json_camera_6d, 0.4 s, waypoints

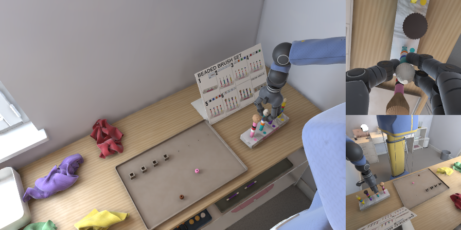R 439 -2 1363, 5 61 79, 68 56 -48, 6, tips 0 -16 176, 15 14 178, -15 11 177. Base. Camera 1258, -6 -61 -79
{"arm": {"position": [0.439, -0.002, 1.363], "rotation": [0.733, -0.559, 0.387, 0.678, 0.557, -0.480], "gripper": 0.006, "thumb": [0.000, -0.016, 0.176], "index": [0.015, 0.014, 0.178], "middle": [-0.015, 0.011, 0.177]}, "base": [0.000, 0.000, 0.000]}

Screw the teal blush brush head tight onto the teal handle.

{"arm": {"position": [0.440, -0.002, 1.363], "rotation": [0.988, -0.145, 0.045, 0.142, 0.777, -0.613], "gripper": 0.000, "thumb": [0.000, -0.012, 0.175], "index": [0.015, 0.010, 0.177], "middle": [-0.015, 0.009, 0.176]}, "base": [0.000, 0.000, 0.000]}
